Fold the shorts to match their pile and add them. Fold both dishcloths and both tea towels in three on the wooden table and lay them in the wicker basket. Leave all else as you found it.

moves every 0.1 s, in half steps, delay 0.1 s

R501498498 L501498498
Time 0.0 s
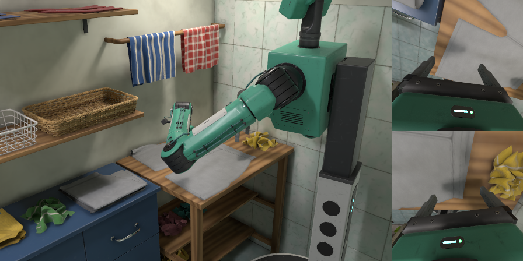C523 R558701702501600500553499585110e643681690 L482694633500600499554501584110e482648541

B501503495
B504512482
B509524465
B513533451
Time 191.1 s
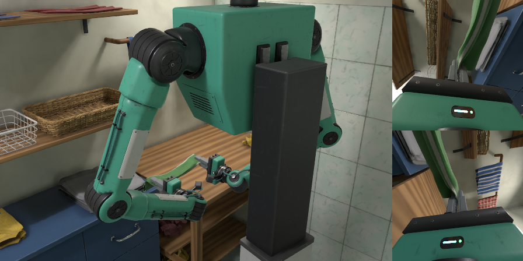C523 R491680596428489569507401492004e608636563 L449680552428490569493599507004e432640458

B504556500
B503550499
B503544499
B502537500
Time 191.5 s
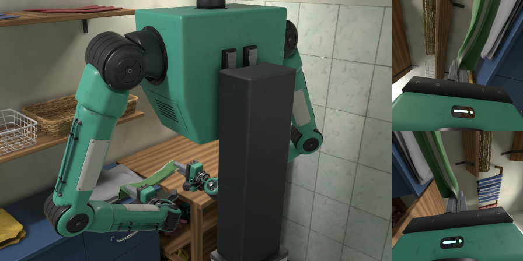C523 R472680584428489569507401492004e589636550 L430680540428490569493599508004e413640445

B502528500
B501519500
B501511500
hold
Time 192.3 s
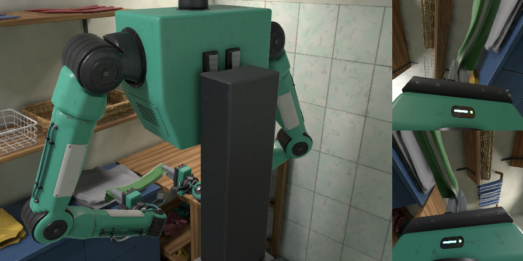C523 R465680579428489569508401493004e581636545 L423680535428490569493599507004e405640440

R492460504498500499500 L490460502498500499500
R487422510497500497500 L485422509497500497500
R484410513497500495500 L483410515498500496500
R483412512497500495500 L483412515498500496500e463482495
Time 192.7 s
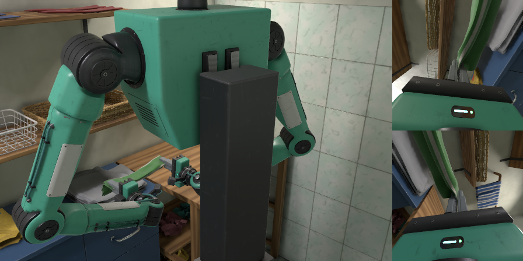C523 R462667581428493569505400495004e585634546 L420667537428493569495600505004e400637438

R482412513497498497500 L480412515497500497500e462482500
R479412516497498497500 L480414515497500497500e466482501
R479416516497500497500 L479416516497500497500e471484505
R479418516497500497500 L478418518497498497500e474484507
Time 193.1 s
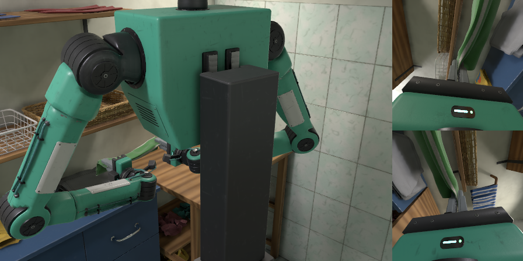C523 R457649585428497569502400498004e587632548 L416648541428497569498600502004e392633438

R479418519498500496500 L478420518498498496500e476486511
R479418519498500496500 L478420518498500496500e476486514
R479420519494500495500e479498539 L478420518494500495500e476488517
R476418520492500494500e471494551 L476418520493500492500e477488522
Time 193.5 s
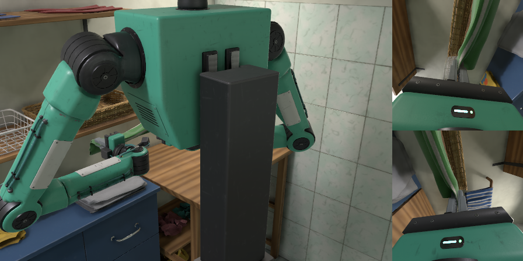C523 R452631590428502569499400501004e584632553 L410631545427502569501600499004e387630441

R475416521493498492500 L475416521493500492500e477488528
R475416521493498492500 L474416523493500492500e480488535
R474420523492500491500 L474420523493500492500e481486539
R471426523492500491500 L473426524493500492500e482484542
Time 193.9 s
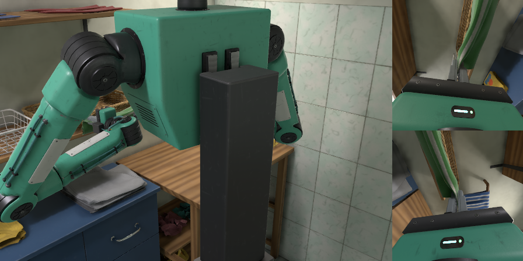C523 R446613596428510568493401507004e575630567 L404613551428510568508599493004e382627448

R467438525493500492500 L470436527493500492500e482484542
R466450529492500491500 L468448530492500491500e482484542
R462458534490500490500 L462460534490500490500e480480541
R459466539489500488500 L457468537489500488500
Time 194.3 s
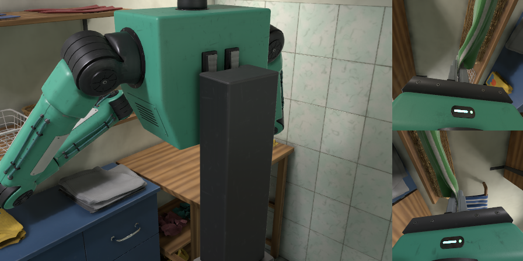C523 R438602603429520567485402513004e562626579 L397602558429520567514598486004e378623457

R452474544487500487500 L452474544489500486500
R447478547487500487500 L447476547489500486500
R442482553487500487500 L443482552487500487500
R443486552489500488500 L444488550489500488500
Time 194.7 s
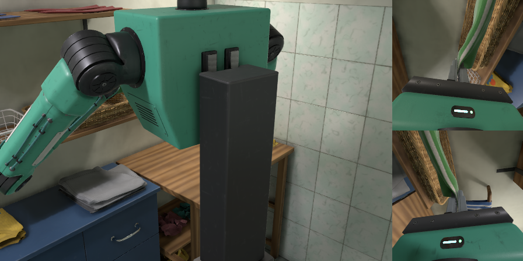C523 R427597614431533565476406523004e546621589 L385597570431533565524594477004e374618466

R465492531493500492500 L465492531493502492500
R492496507
hold
hold
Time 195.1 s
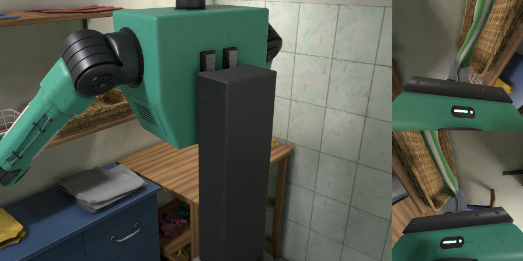C523 R422596618433537564473407526004e541618592 L380597574433538564527593474004e373617468

hold
hold
R499502502 L499500502
R500500500 L499500502
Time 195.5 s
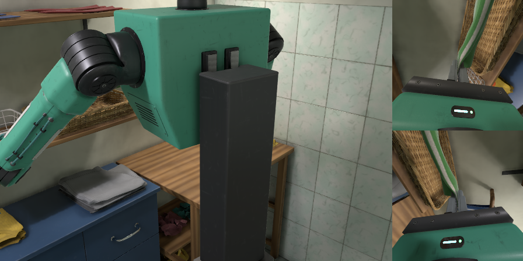C523 R422597618433537564473407526004e541618592 L380597574433538564527593474004e373617468

hold
hold
hold
L503498497
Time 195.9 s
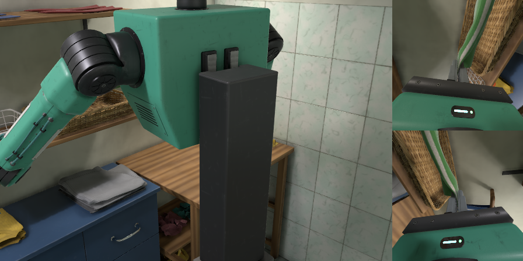C523 R422597618433537564473407525004e541618591 L380597574433537564527593474004e373617468

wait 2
R501498498
R499498502498500499500 L499498502
R482498519495500496500 L482498519497498497500
R464500538495500493500 L464500538493498492500
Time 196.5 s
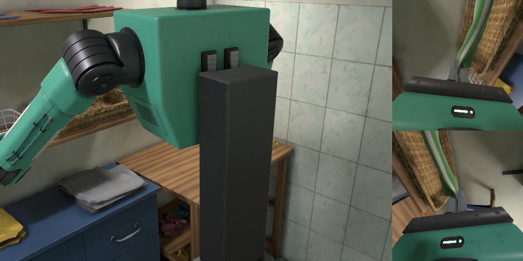C523 R421597619433538563472408526004e539617592 L379597575433538564527593474004e373616470

R455502549493500492500 L457502547492500491500e489478532
R455504546492500491500 L457502547492502491500e488476531
R459502541492500491500 L459502541492500491500
R463502537492500491500 L463502537493500492500
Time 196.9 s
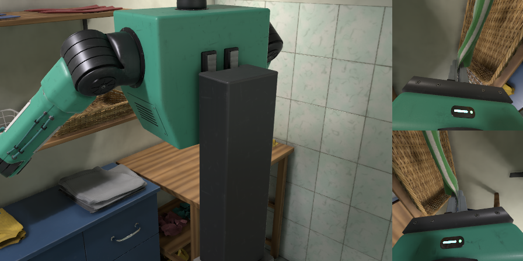C523 R411598630436546561467411532004e529612596 L370598586435546561534589468004e371612477

R464502535493500492500 L464502535493500492500
R464506535493500492500 L464506535492500491500
R464510535492500494500 L464510535493500492500
R461514535492500494500 L462516534495500493500
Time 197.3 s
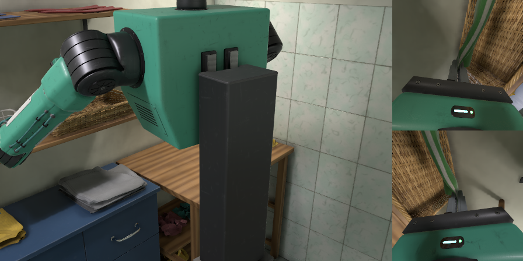C523 R403600639439553558461415537004e520606599 L361599594438554558539584463004e371608483

R461520535495500493500 L461520535495500493500
R464524532495500493500 L462524534492500494500
R468528530494500495500 L468528530494502495500
R470530527494500495500 L473530527495502493500
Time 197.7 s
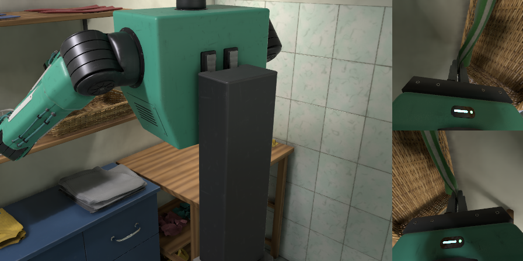C523 R394605647442559556457419541004e512602599 L352605603441559555543580459004e371606487

R478528521495500493500 L478530521495500493500
R486528514495500493500 L483528515495500493500
R491528508495500496500 L491526508497500495500
R496524505497500497500 L497526503497500497500
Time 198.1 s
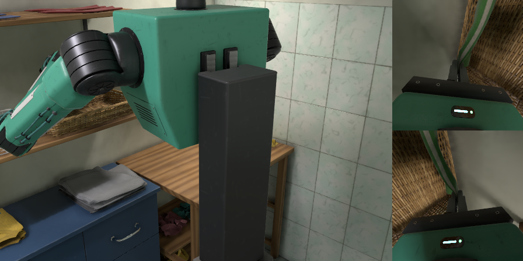C523 R389612652444564553453423544004e506600598 L347612607444564553547577456004e372605490

R499524502498500496500 L499526502497500497500
R500524500 L499524502
R500526500498500499500 L500524500498500499500
R501524498497500497500 L501524498498500499500
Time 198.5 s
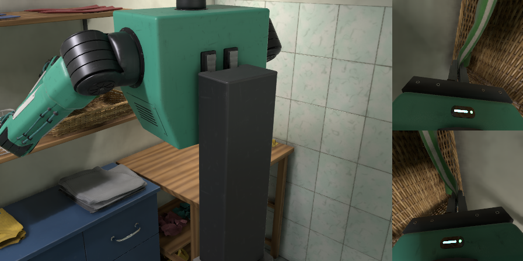C523 R388618653446566552452425545004e505601597 L346618608445566551548575455004e373606490

R501514498 L501514498498500499500
hold
hold
R503496497 L504498498
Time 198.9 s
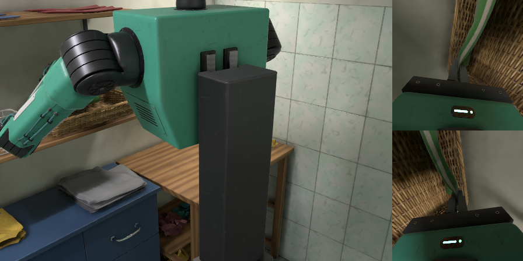C523 R388621653446567551451426546004e505601597 L346621608446567551549574454004e374607490

hold
hold
R503496497 L503496497
R504494495 L504496495
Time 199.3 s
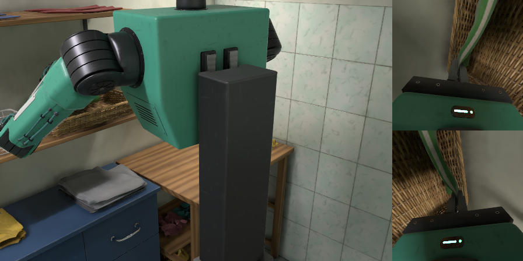C523 R388621653446567551451426546004e505601597 L346621608446567551549574454004e374607490

L504496495
hold
hold
R507508495498500499500 L505506497498500496500
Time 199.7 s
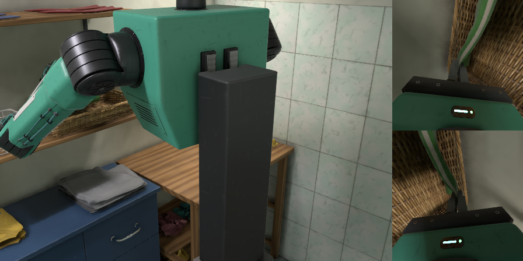C523 R388621652446567551451426546004e505601597 L347621608446567551549574454004e374607490

R510516490497500497500 L511514493497500495500
R513518490495500496500 L512518492495500496500
R512516492495500496500 L510516490495500496500
R510516490497500495500 L510514490495500493500
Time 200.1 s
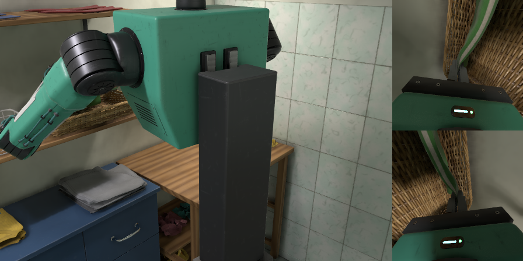C523 R390625651448570549449429548004e506603596 L348625607448570549551571452004e374608489

R510516490495500493500 L510514490495500493500
R510512490494500495500 L510514490495500493500
R512512489494500495500 L512512489495500493500
R512512489495500493500 L512512489494500495500
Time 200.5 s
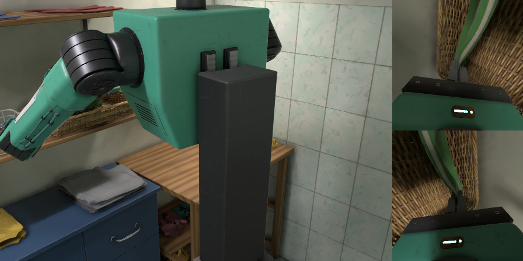C523 R392628649451574546446433551004e507603596 L350628605452575546555566449004e375609489

R512512489495500493500 L512512489494500495500
R512512489495500493500 L512514489495500493500
R513514487493500492500 L513514487493500492500
R516514487492500491500 L516514487492500491500
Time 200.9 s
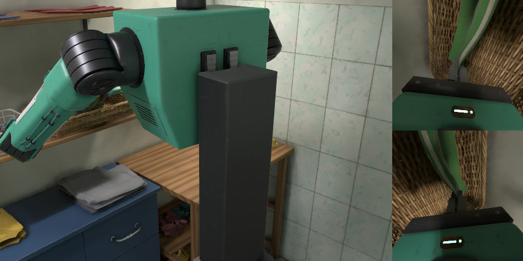C523 R394632647455579543443438554004e507604596 L352632602456579542558561446004e376610489

R514514489491500492500 L514514489492500491500
R516516487491500492500 L516516487492500491500
R514516486492500491500 L516514487492500491500
R510508490495500493500 L509508492
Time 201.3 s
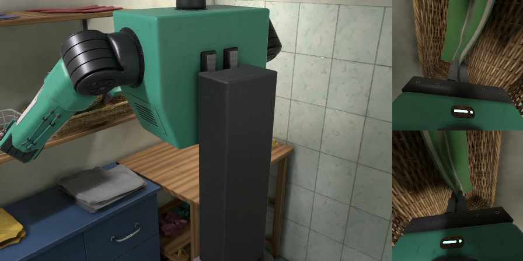C523 R397636644461584537439446558004e507604596 L355635600461584537562554443004e376610489

R504500495
L503498497
hold
hold
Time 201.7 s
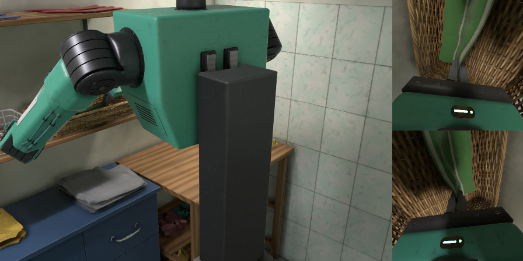C523 R397636644461585537439447558004e506604596 L356636600462585537562553442004e376610489

L501498498498502499510
R501496498498500499509
L501496498498500499500
R501494498498498499515 L503496497497500500516
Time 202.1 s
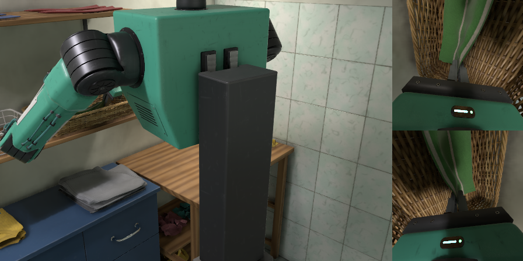C523 R397636644462585536438448559013e506603596 L355636600462585536562552442004e376610489

R503494497
R503492497500500497504 L504496495498500499506
R507492495498500496500 L508492493497500495500
R509490492494500495504 L509490492495500493504
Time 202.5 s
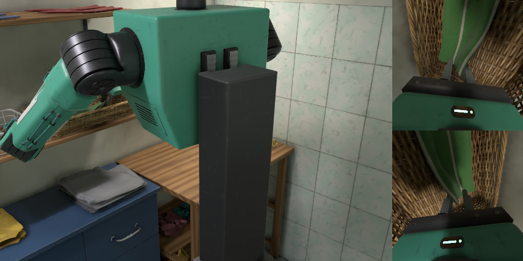C523 R398635643463586535437450559024e505602596 L356635599464587534563550440024e376609490

R513490487492500494500 L512488489494500495500
R513486487495500493500 L513486487494500495500
R513484490 L512482489
R513480490 L510480490
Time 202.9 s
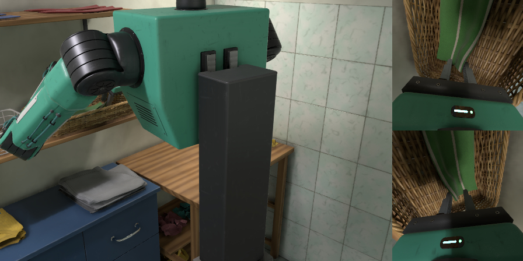C523 R400632641467589531435454561028e505601597 L358632597467589531564545438028e376609490

R512478489 L510478490
R510476490502500501500 L510476490502500501500
R509474492 L509472492
R510472490502500501500 L510470490502500501500
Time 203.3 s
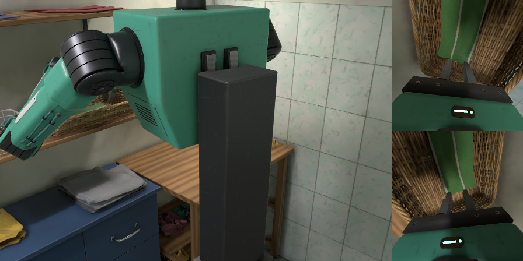C523 R402627640466589532435454560028e507601598 L360627595466589532564546439028e375608490

R512468489505500507500 L510468490505500507500
R513466490510500513500 L512468489511500512500
R514464489511500514500 L513464487513500513500
R514460489513500513500 L513460487513500513500
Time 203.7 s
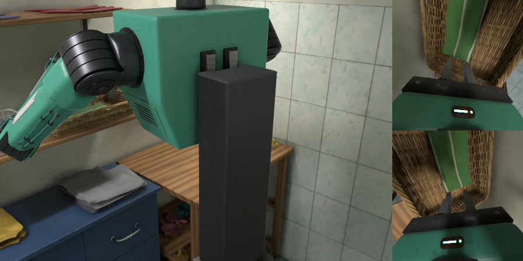C523 R404620638460584537439445557028e513603599 L362620593460584538561555442028e373608487

R513458487513500513500 L513458487513500513500
R512462489511500512500 L512462489511500512500
R506474492507500508500 L508474493507500508500
hold
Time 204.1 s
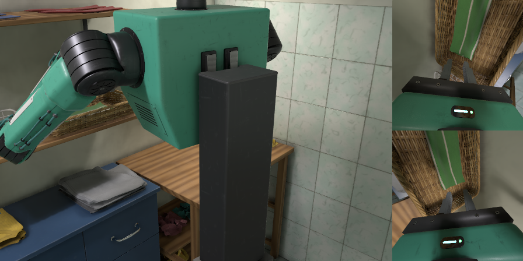C523 R406613636453577544444436553028e517604599 L364613591454577544556564447028e372609484

R501498498 L501498498
hold
R507496495 L505496494
R528480479503500503500 L527482476502500504500
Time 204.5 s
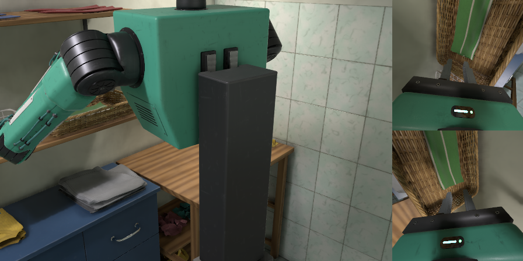C523 R406613635453577544444436553028e518604600 L364613591454577544556564447028e372609484

R549466462505500507500 L550468458505500507500
R561464454507500508500 L560464451507500508500
R562472455507500508500 L560472451507500508500
R558482457508500506500 L558480457507498508500
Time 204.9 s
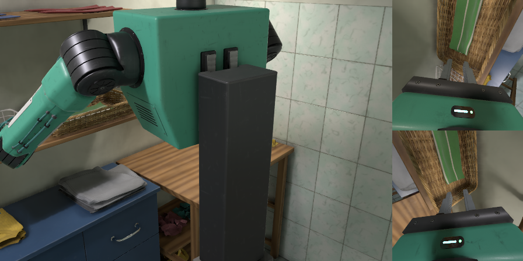C523 R418606627449572547448431549028e528608600 L376606581450572547552569450028e372611480

R554488456506502505500 L557486461507498508503
R553494453505502507500 L557492461506500505500
R555498452505500507500 L557496461505500504500
R556504450 L560500461501496498500
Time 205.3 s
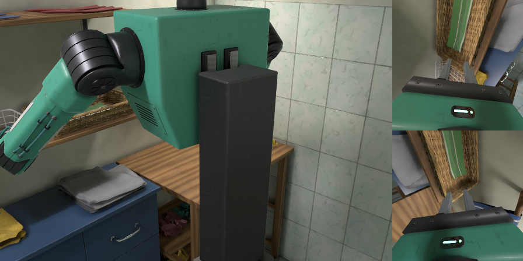C523 R429604617446567551451426546028e540612598 L388604573447568551549574454031e375615478

R556514447 L564508462499494492500
R554528449500500497500 L566518466496494489500
R554542449498500496500e550526473 L572528471496494486500e491484518
R556550447497500497500 L573534474496494486500e439426528
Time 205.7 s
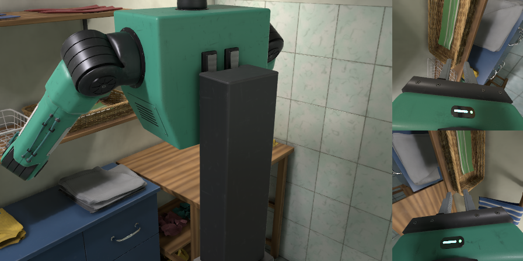C523 R441610605447568551451426546028e551616593 L403608566450572547557569455031e378617481

R556556447497500497500 L565540473494492488500e435414532
R553562447 L563546476496492486500e469446532
R553564450497500497500 L562548483496494486500e499482527
R552562452 L556546491496494486500e519510518
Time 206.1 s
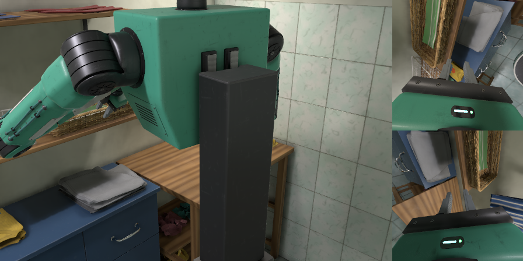C523 R453624594448570549450428548028e565621585 L417618561454578542565562456031e371605488

R549562452498500496500 L548546498494492485500e528526510
R545560454497500495500 L539546503492490481500
R542558457494500495500 L532544508489486478500
R541558456495500493500 L530548511488484477500
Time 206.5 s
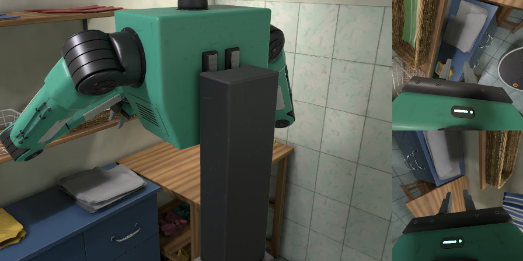C523 R463637584450573547447431550028e578622577 L426629562462586534576550459031e378612490

R540558457495500493500 L530548511489486478500
R538560456493500492500 L528550513489486478500
R536562455493500492500 L528552513488486477500
R535564456493500492500 L527554514488484477500
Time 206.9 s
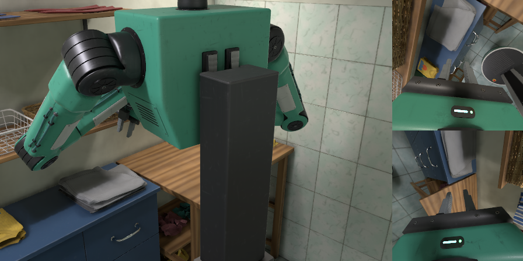C523 R472651575454577544444436553028e586622570 L433640565474594521588532464031e387619490

R533564460492500494500 L526556516489484478500
R531566461492500494500 L526558519489486478500
R527562463495500493500 L522556518491486480500
R517538475 L512532510494492488500
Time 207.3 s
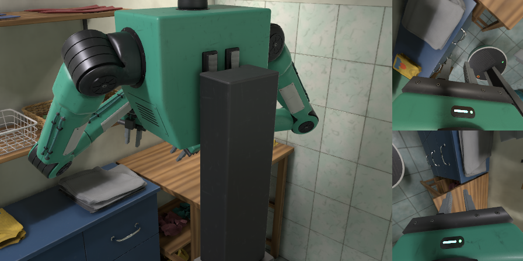C523 R479665567458581540441442556028e592622564 L438653570488599510595515473031e395624490

L504510501498498496500
hold
hold
hold
